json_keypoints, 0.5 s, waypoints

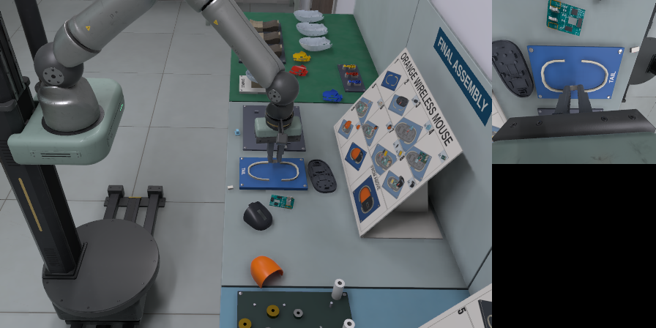R 591 -115 853, -1 8 -100, -99 -11 0, 12. Base. Camera 494 -1045 1648, 2 75 -66, 100 0 2
{"arm": {"points": [592.3, -124.5, 972.5, 607.2, -113.5, 852.8, 574.9, -116.9, 852.9]}, "base": [0.0, 0.0, 0.000]}

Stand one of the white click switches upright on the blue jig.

{"arm": {"points": [623.4, -170.7, 935.1, 652.9, -95.6, 845.0, 623.4, -90.1, 844.9]}, "base": [0.0, 0.1, 0.000]}
